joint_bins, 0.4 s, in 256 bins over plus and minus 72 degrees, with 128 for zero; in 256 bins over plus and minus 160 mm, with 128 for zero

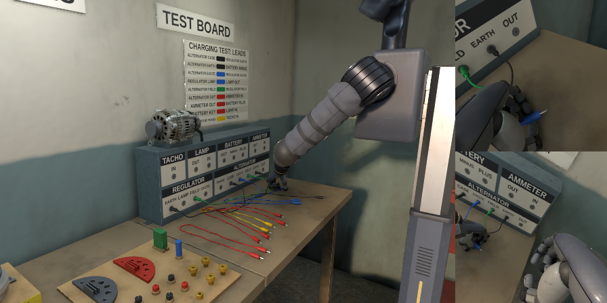R joints -41 72 29 134 58 -53 42, 397 -332 237, 0 22 -98, 100 0 0, 9, tips 18 30 107, 18 64 108, 6 44 74, -10 40 66, -22 39 59. L joints 45 -1 -83 61 30 -44 60, 499 -159 -3, -19 -24 -95, -93 34 10, 8, tips 17 -30 107, 18 -63 107, 6 -44 75, -10 -40 66, -22 -39 60. Torso joints 812. Base. Camera -129 1115 496, 59 -78 -21, -80 -60 0

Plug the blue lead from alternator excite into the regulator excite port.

128 128 128 128 128 128 128 22 128 128 128 128 128 128 128 128 128 128 128 128 128 128 128 128 128 128 128 128 128 128 3 128 124 128 128 132 128 128 128 128 128 128 128 128 128 128 128 128 128 128
